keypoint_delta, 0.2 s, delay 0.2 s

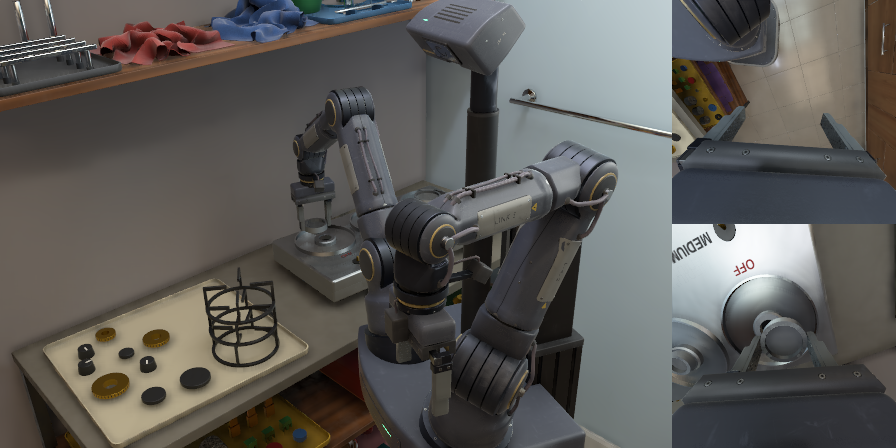R -100 840 1738, 0 100 0, -94 0 -34, 63. L 84 613 771, 0 100 0, 30 0 -95, 110. Base. Camera 1781, -2 44 90, 100 5 0

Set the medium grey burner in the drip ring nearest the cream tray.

R523511507491500498511500504 L500500500 B500500500
